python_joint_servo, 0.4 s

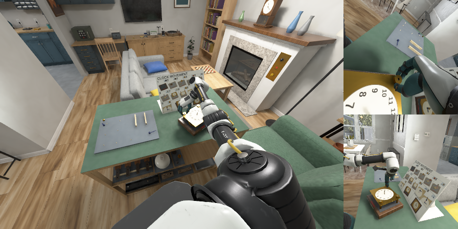R joints 42 39 51 67 -99 -85, 487 -469 102, -1 3 -100, 39 92 2, 17, tips 15 29 124, 23 62 125, 6 60 125, -10 43 56, -22 42 51. Torso joints 444. Base. Head -35 46. Camera 58 -53 698, 57 -40 -72, -58 -81 0
arm.servo_j([0.734, 0.682, 0.884, 1.162, -1.719, -1.481])
arm.gripper.move(0.017)
arm.move_thumb(0.015, 0.029, 0.124)
arm.move_index(0.023, 0.062, 0.125)
arm.move_middle(0.006, 0.060, 0.125)
arm.move_ring(-0.010, 0.043, 0.056)
arm.move_little(-0.022, 0.042, 0.051)
torso.move(0.444)
base.move(0.000, 0.000, 0.000)
head.move(-0.619, 0.800)

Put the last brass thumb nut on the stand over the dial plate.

arm.servo_j([0.741, 0.677, 0.868, 1.154, -1.715, -1.491])
arm.gripper.move(0.002)
arm.move_thumb(0.017, 0.043, 0.120)
arm.move_index(0.023, 0.055, 0.123)
arm.move_middle(0.006, 0.057, 0.123)
arm.move_little(-0.021, 0.041, 0.052)
base.move(0.000, 0.000, -0.001)
